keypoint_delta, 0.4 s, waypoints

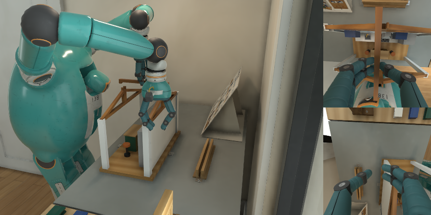R -18 358 795, 0 100 0, -98 1 22, 22, tips 0 -20 145, 12 19 146, -12 19 147. L -78 287 1066, 2 100 5, -31 5 -95, 7, tips 0 12 145, 12 -12 146, -12 -12 146. Base. Camera 584, 0 35 94, 100 1 0

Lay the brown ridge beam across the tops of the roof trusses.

R500500500504499499495499501t500500500i500499500m500500500 L498503496502499505499500492t500486494i500511496m500511496 B500500500
